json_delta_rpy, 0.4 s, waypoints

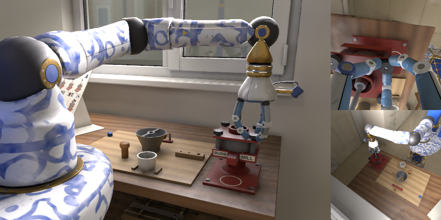R 460 -315 132, 0 0 -100, -92 39 0, 19, tips 0 -17 145, 17 4 146, -14 11 145. Camera -244 -387 352, 89 41 -23, 42 -91 0

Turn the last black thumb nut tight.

{"arm": {"position": {"x": 0.1, "y": -0.1, "z": 0.6}, "rotation": {"roll": 0.8, "pitch": -0.2, "yaw": -48.4}, "grip": 0.14, "thumb": {"thumb_x": 0.0, "thumb_y": -1.8, "thumb_z": 0.1}, "index": {"index_x": 0.8, "index_y": 1.2, "index_z": 0.0}, "middle": {"middle_x": -1.5, "middle_y": 0.1, "middle_z": 0.1}}}
